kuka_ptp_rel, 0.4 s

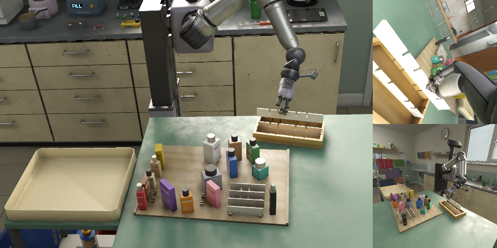R joints 132 -5 -29 106 -29 -41 104, 390 -396 119, -22 -5 -98, -20 -98 9, 0, tips 13 34 104, 21 42 106, 5 43 105, -8 36 47. Torso joints 816. Base. Camera 268 -1876 1102, -13 81 -57, 99 10 -8

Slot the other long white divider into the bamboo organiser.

PTP_REL {A1 -4.01, A2 0.04, A3 0.01, A4 -1.12, A5 0.58, A6 2.16, A7 1.72}
SET_ring({ring_x 0.0, ring_y 1.0, ring_z 0.1})
